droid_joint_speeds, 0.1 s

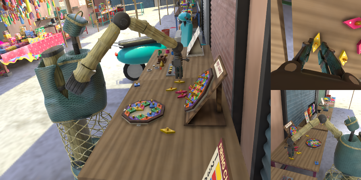R joints 138 -12 19 85 -5 -52 43, 796 63 62, -1 0 -100, -31 -95 0, 26. Torso joints 461. Base. Camera 621 -1534 707, -11 91 -41, 99 5 -15

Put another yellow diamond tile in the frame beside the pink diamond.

[-0.03, -0.01, 0.00, -0.03, -0.01, -0.04, -0.03, 0.77, 0.000, 0.000, 0.000, 0.00]
